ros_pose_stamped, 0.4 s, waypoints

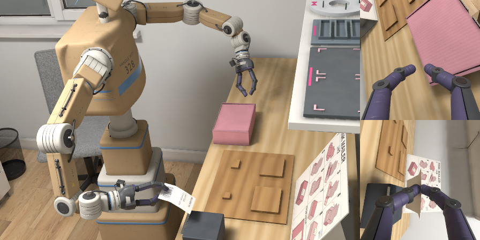R 281 -537 168, 89 45 -14, 16 -2 99, 0, tips 0 -6 145, 0 6 146. L 540 132 142, 12 -65 -75, -79 40 -47, 13, tips 0 15 146, 0 -15 147. Base. Camera 579 -1662 1140, -16 83 -53, 99 13 -11
right_pose: {position: {x: 0.2806, y: -0.5374, z: 0.1677}, orientation: {x: 0.423, y: 0.623, z: 0.574, w: 0.320}}
right_gripper: {position: 0.0000}
right_thumb: {thumb_x: 0.0000, thumb_y: -0.0061, thumb_z: 0.1449}
right_index: {index_x: 0.0000, index_y: 0.0057, index_z: 0.1463}
left_pose: {position: {x: 0.5401, y: 0.1321, z: 0.1419}, orientation: {x: 0.434, y: -0.830, z: 0.335, w: 0.105}}
left_gripper: {position: 0.0132}
left_thumb: {thumb_x: 0.0000, thumb_y: 0.0151, thumb_z: 0.1459}
left_index: {index_x: 0.0000, index_y: -0.0147, index_z: 0.1467}
base: {forward: 0.0000, left: 0.0000, turn_left: 0.000}

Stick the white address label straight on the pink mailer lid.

right_pose: {position: {x: 0.3077, y: -0.4331, z: 0.1677}, orientation: {x: 0.421, y: 0.625, z: 0.574, w: 0.320}}
right_thumb: {thumb_x: 0.0000, thumb_y: 0.0029, thumb_z: 0.1407}
right_index: {index_x: 0.0000, index_y: -0.0094, index_z: 0.1387}
left_pose: {position: {x: 0.5408, y: 0.1320, z: 0.1418}, orientation: {x: 0.434, y: -0.830, z: 0.335, w: 0.105}}
left_gripper: {position: 0.0135}
left_thumb: {thumb_x: 0.0000, thumb_y: 0.0147, thumb_z: 0.1456}
left_index: {index_x: 0.0000, index_y: -0.0145, index_z: 0.1463}
base: {forward: 0.0000, left: -0.0005, turn_left: 0.000}
